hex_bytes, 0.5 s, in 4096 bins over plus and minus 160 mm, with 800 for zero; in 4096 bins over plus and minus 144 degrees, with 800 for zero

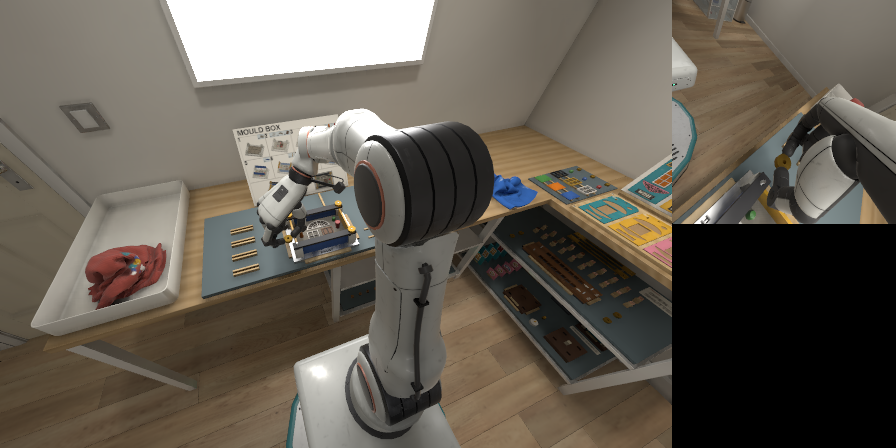R -145 551 443, -2 100 2, -78 0 -63, 9, tips 25 45 154, 25 86 156, 9 64 91, -15 60 82, -31 59 74. Base. Camera 669, 0 73 68, 100 0 0

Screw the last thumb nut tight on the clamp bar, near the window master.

8167008F480380278AFFF800800800800800800800800800800800800800800800800800800
